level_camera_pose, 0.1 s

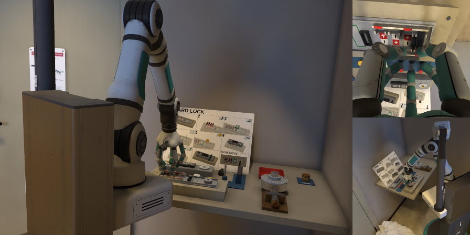R -6 439 1283, 5 99 13, -42 -10 90, 40, tips 0 -28 147, 27 -9 146, 16 23 146, -17 23 147, -27 -9 147. Base. Camera 528, 1 19 98, 100 -5 0
R499610571505599513458490590040t500500500i500500500m500500500r500500500l500500500 B500500500

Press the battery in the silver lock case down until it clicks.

R499611571505599513458490590041l500500499
